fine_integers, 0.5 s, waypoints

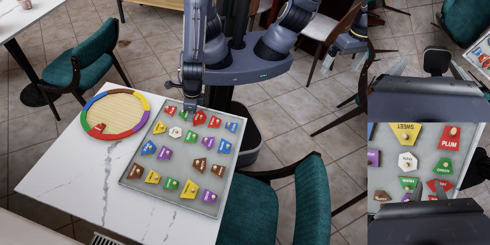R 334 -321 813, 0 0 -100, -93 36 0, 32. L 418 171 1025, 0 0 -100, 0 -100 0, 110. Base. Camera 944 -489 1532, -62 14 -77, 22 98 0
33369,-32143,81337,17702,-25930,32,3203,41799,17118,102483,-31393,0,32,11000,0,0,0

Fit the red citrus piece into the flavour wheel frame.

35290,-21633,80904,17725,-25952,-21,3203,41788,17147,102483,-31397,1,17,11000,-19,6,4
